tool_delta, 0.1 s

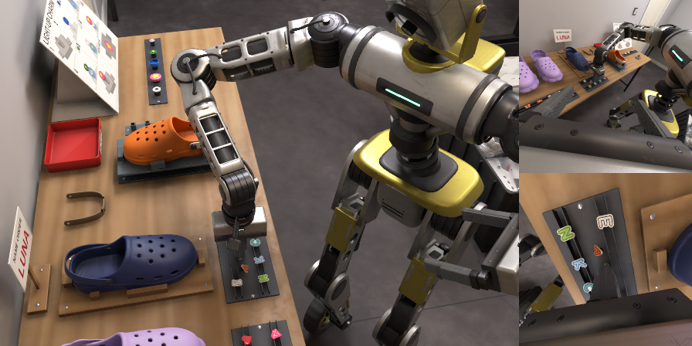R -51 1003 755, 0 100 0, -99 0 -14, 0. L 285 666 521, -68 43 60, 64 -5 76, 110. Base. Camera 1830, -1 71 71, 100 1 0

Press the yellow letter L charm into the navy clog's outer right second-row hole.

R499499502500500513500 L500500500 B500500500
